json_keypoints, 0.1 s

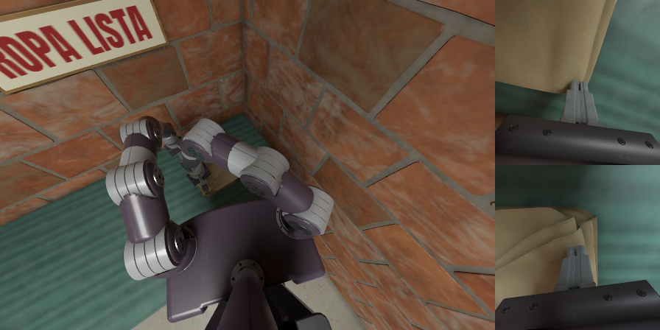R 366 130 853, 1 1 -100, -46 89 0, 2. L 558 229 844, 1 0 -100, -46 89 0, 1. Base. Camera 6 -13 1653, 45 -11 -89, -24 -97 0
{"right": {"points": [364.9, 128.8, 972.8, 371.3, 120.2, 852.7, 361.0, 139.7, 852.8]}, "left": {"points": [556.8, 228.6, 964.4, 553.1, 238.1, 844.4, 562.8, 219.3, 844.5]}, "base": [0.0, 0.0, 0.000]}

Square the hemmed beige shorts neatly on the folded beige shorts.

{"right": {"points": [367.6, 126.2, 988.6, 374.7, 115.5, 868.6, 362.7, 138.5, 868.6]}, "left": {"points": [556.4, 228.6, 974.2, 551.6, 240.1, 854.1, 563.4, 217.3, 854.2]}}
